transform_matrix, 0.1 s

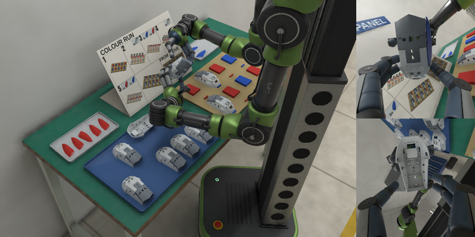R 352 -159 216, -15 96 -26, -77 -27 -58, 69, tips 0 -44 146, 12 42 147, -12 43 147. L 377 -123 168, 4 -97 23, -63 -20 -75, 58, tips 0 37 145, 12 -37 146, -12 -39 146. Base. Camera 292 1016 1050, 4 -71 -70, -100 -6 0
right matrix: 0.624 -0.768 -0.146 0.352 -0.112 -0.273 0.955 -0.159 -0.773 -0.580 -0.257 0.216; gripper: 0.069; thumb: 0.000 -0.044 0.146; index: 0.012 0.042 0.147; middle: -0.012 0.043 0.147
left matrix: -0.775 -0.631 0.037 0.377 0.117 -0.201 -0.973 -0.123 0.621 -0.749 0.230 0.168; gripper: 0.058; thumb: 0.000 0.037 0.145; index: 0.012 -0.037 0.146; middle: -0.012 -0.039 0.146
base: 0.000 0.000 0.000

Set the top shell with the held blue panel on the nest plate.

right matrix: 0.624 -0.767 -0.148 0.355 -0.112 -0.275 0.955 -0.177 -0.773 -0.579 -0.258 0.220; gripper: 0.070; index: 0.012 0.043 0.147
left gripper: 0.043; thumb: 0.000 0.018 0.141; index: 0.012 -0.021 0.143; middle: -0.012 -0.022 0.143
